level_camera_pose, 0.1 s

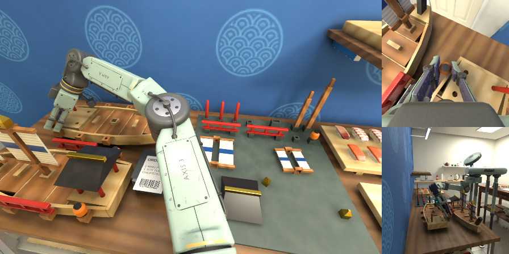R -473 397 491, -59 77 -23, -36 1 93, 24. Base. Head 29 40. Camera 498, 0 65 76, 100 0 0
R382599373441577477464501593024 B500500500 E500500

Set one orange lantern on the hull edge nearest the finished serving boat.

R382601373441577476464501593013
